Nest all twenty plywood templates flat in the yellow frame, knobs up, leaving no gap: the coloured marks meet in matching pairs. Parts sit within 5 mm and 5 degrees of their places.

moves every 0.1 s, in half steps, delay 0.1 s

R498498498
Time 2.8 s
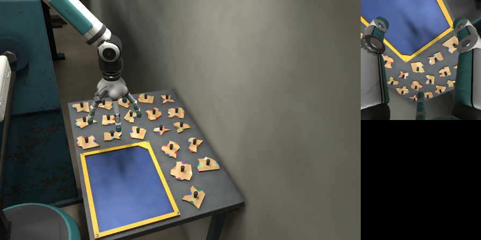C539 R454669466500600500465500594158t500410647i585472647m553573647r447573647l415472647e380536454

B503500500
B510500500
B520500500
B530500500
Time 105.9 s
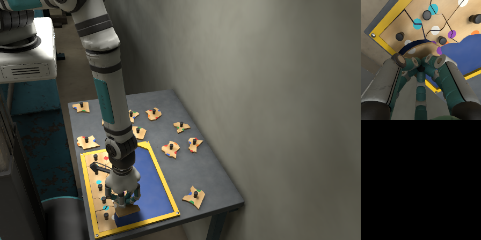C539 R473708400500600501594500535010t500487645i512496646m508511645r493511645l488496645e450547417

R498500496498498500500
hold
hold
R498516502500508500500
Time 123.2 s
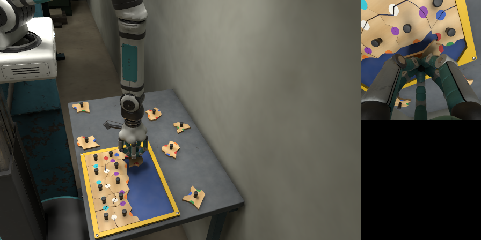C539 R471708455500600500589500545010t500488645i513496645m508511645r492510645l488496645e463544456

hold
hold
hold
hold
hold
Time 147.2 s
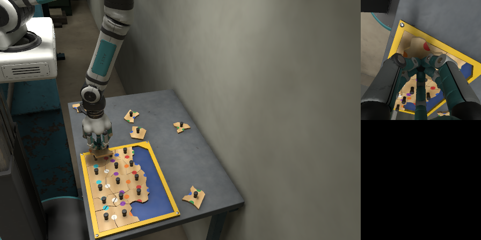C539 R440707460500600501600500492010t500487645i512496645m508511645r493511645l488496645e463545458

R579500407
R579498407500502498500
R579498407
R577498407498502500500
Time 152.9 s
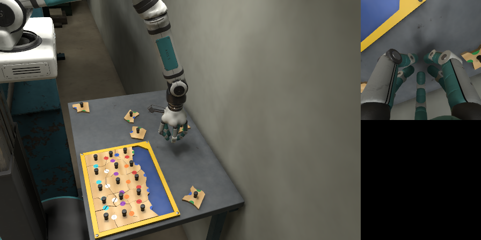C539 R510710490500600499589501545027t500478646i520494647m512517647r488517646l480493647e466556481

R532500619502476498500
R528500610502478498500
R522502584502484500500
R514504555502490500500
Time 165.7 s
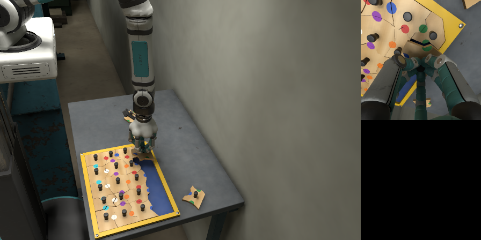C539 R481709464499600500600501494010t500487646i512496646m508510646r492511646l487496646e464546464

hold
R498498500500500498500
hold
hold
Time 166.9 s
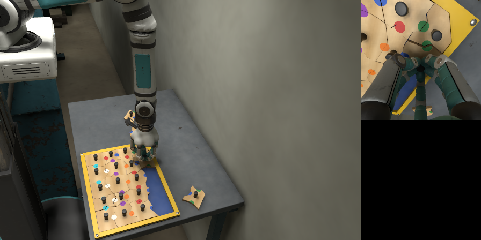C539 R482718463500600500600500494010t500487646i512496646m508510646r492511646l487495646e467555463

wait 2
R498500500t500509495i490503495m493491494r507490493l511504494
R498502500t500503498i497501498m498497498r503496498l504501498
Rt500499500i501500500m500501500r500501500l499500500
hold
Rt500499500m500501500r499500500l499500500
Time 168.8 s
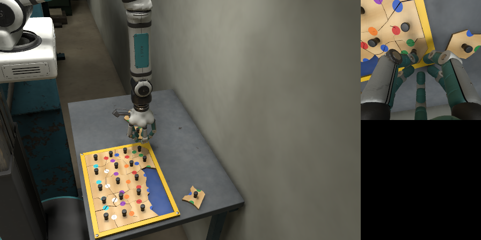C539 R476710483500600499571500571026t500479646i520493646m512517646r488517646l480493646e463546479

R475500562502422500500
R476500560500422502500
R476498560500424502500
R476498560502424500500
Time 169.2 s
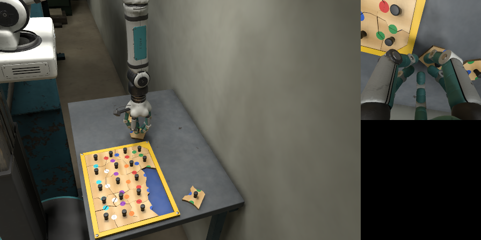C539 R471710497500600499519501598026t500479646i521493646m512517646r488517646l480493646e459546491

R476500560502422500500
R476500560502422500500
R476500560502422502500
R476498560502422502500
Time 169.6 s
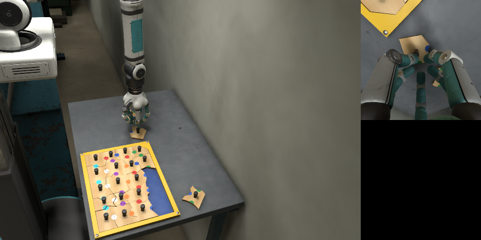C539 R467710511501600499461501592026t500479646i521493646m512517646r488517646l480493646e454546503

R476498560502422500500
R478498561502422500500
R478500561500424500500
R480500559500426500500
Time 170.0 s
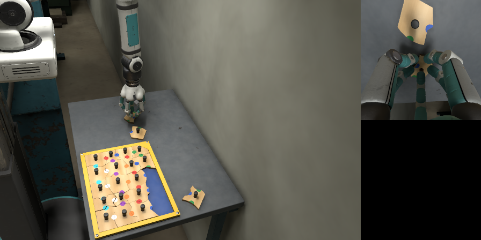C539 R462710525500600500416500555026t500479646i521493646m512517646r488517646l480493646e448547513

R480500555502430500500
R485502541502446500500
R488504525500464500500
R493502510500482500500
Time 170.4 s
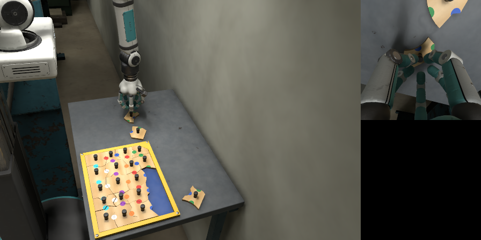C539 R458711536500600500401500512026t500479646i521493646m512517646r488517646l480493646e443548520

hold
hold
R500498498
hold
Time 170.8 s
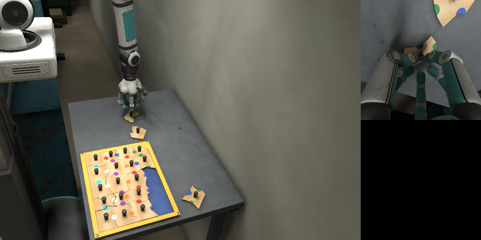C539 R458711537500600500400500507026t500479646i521493646m512517646r488517646l480493646e442549521

R498506498
R498522496
R500534496
R500536498
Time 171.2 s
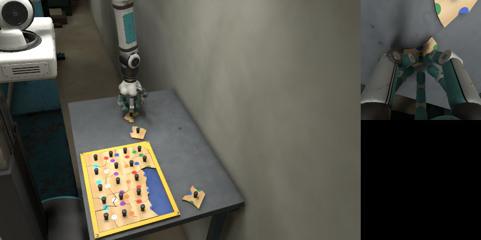C539 R458714537500600500400500507026t500479646i521493646m512517646r488517646l480493646e442551522

R500528498t500502500i497501500m499498500r502498500l502501500
R498518498t500506500i494502500m496495500r502496500l504502500
R498508498t500504500i494502500m498497500r502496500
Rt500504500m497497500r503496500l504502500
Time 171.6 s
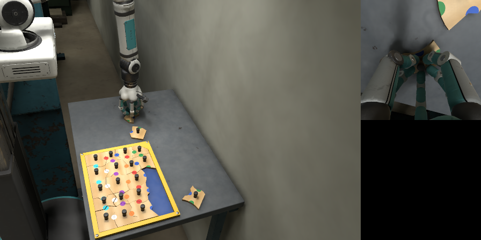C539 R458720537500600500400500507020t500483646i517495647m511514646r489515647l482494646e444557523

Rt500504500i495501500m497497500r503496500l504501500
Ri496501500m497497500r503496500l504501500
R500486498t500502499i496501498m498497498r503496498l504501498
R498466498t500506496i489504493m494491494r507491493l510503494
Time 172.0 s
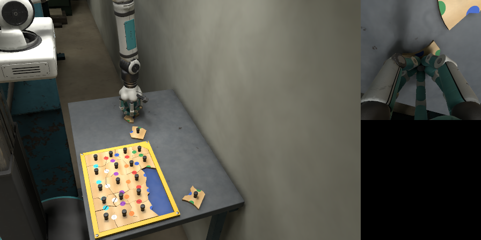C539 R458720537500600500400500507013t500486647i514496647m508512647r491512647l486495647e444557523

R501450490500506500500t500511493i483506488m490486489r511486488l516505489
R506442476500516500500t500509495i486505491m492489492r509488491l513504492
R515450457500532500500
R523470435500548500500r508489492l512504493
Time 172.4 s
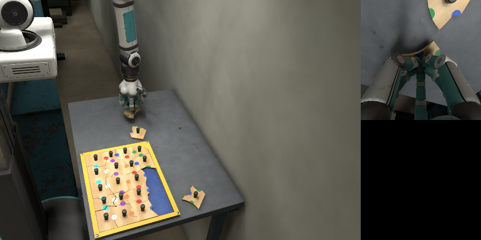C539 R459709534501600500401501516010t500487645i512496646m508511645r492510646l488496645e443548520

R528486420500560502500
R528494412500566502500
R530498412500568500500t500510494i484505490m491488491r509487490l514505491
R530498412500568498500t500512493i482506488m490486489r511485488l516505489
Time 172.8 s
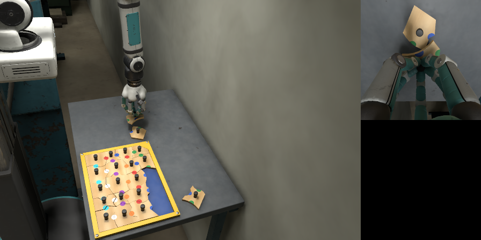C539 R465707517499600500419500558010t500487645i512496646m508511645r492510646l487496645e449544509

R531498410500568498500t500513492i481507487m489484488r512484487l518506488
R529498410500568500500i481507486
R531498410500568500500m489485488
R531498410500568500500
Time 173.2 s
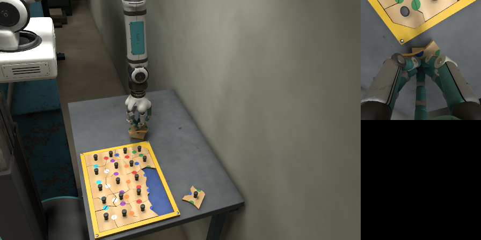C539 R472707498500600500459500591010t500487645i512496645m507510645r492510646l488496645e457543494

R531500410500568500500
R530500412500568500500
R528498412500568500500
R529498410498568500500
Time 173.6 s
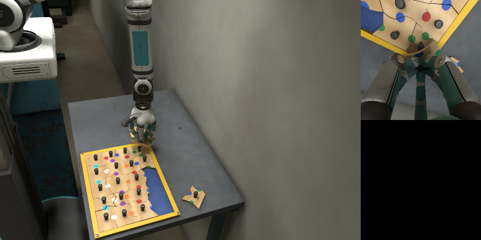C539 R479707479500600501510499600010t500487645i512496645m507510645r492510646l488496645e462544477

R531500410498568500500
R530500412500568500500
R530500414500566500500
R528502418500564500500
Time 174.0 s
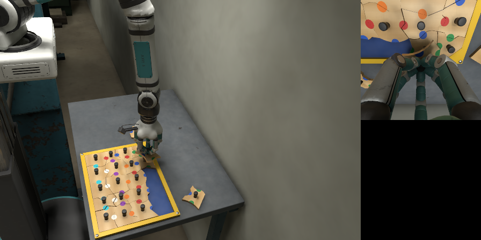C539 R486707459500600501558500582010t500487645i512496645m507511645r492510646l488496645e463545462

R523504431498554500500
R516508451498538500500
R508506471498522500500t500511493i484505489m491487490r510486489l514504491
R501502488t500508495i487504492m493490493r508489492l511503494
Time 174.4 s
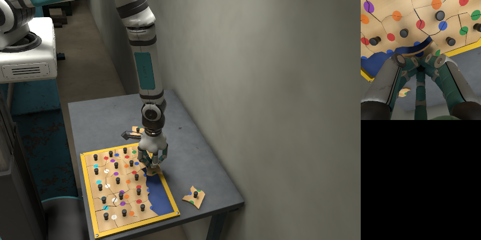C539 R491709446500600500583500556010t500487645i512496645m507510645r492510646l488496645e464548451

R500500498500502498500
Rl511504493
Rt500509495
hold
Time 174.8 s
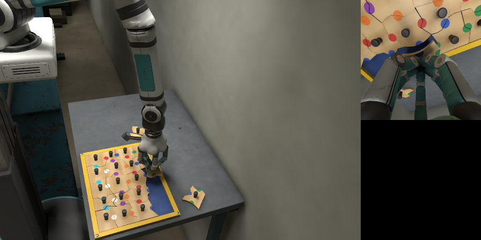C539 R491709445500600500584500554010t500487645i512496645m507510645r492510646l487496645e464548450

R498506500
R496524500500502500500
R498534500
R498534500
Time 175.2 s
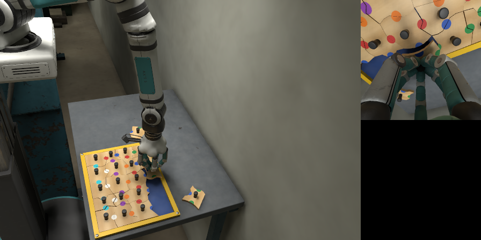C539 R491713445500600500584500554010t500487645i512496645m507510645r492510646l487496645e464551450

R498526500
R496520502
R498514500
R498510500
